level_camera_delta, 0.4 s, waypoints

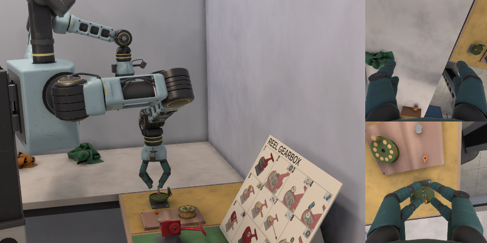R -109 583 1658, 0 100 1, -100 0 -2, 18, tips 19 -17 131, 19 17 131, -19 17 131, -19 -17 131. L -233 349 2022, 0 100 0, 42 0 -91, 112, tips 19 66 131, 19 -66 131, -19 -66 131, -19 66 131. Base. Camera 679, -1 22 97, 100 3 0

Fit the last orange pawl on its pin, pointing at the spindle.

R501546420499519501501t499500500i500500501m500500500r500500500 L500500500500500500500 B500500500
